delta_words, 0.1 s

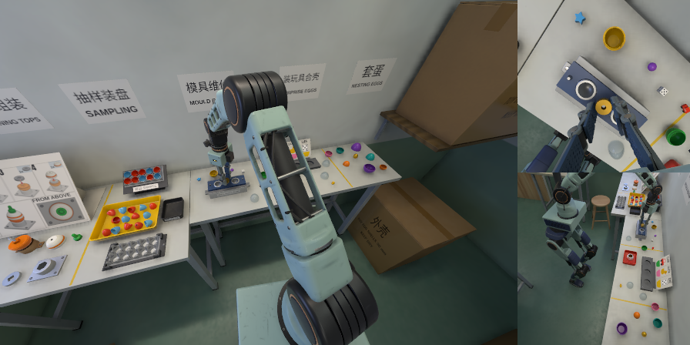R -155 613 553, 0 100 0, 37 0 93, 29. Base. Head -9 46. Camera 1493, 0 72 69, 100 0 0

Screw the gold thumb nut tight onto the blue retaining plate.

R right 1 down 2 cw 15 tipright 1 close 7 B500500500 E501500
